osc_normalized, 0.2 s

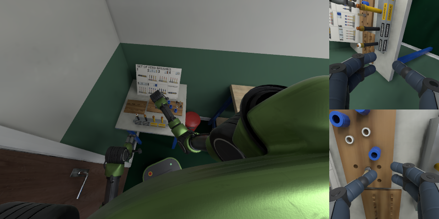R 594 -173 113, 5 2 -100, -90 43 -4, 22, tips 0 -20 145, 12 19 147, -12 19 147. L 350 93 194, 67 -33 -66, -60 29 -75, 26, tips 0 22 145, 12 -21 147, -12 -21 147. Base. Head -22 60. Camera 94 -25 924, 46 -19 -86, -38 -92 0

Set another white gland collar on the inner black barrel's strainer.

[0.026, -0.214, -0.112, -0.012, 0.038, -0.018, 0.65, 0.000, 0.000, 0.000, 0.000, 0.000, 0.000, 0.000, 0.000, 0.000, 0.000, 0.000, 0.000, 0.000, 0.000, 0.000, 0.59, 0.000, 0.000, 0.000, 0.000, 0.000, 0.000, 0.000, 0.000, 0.000, 0.000, 0.000, 0.000, 0.000, 0.000]
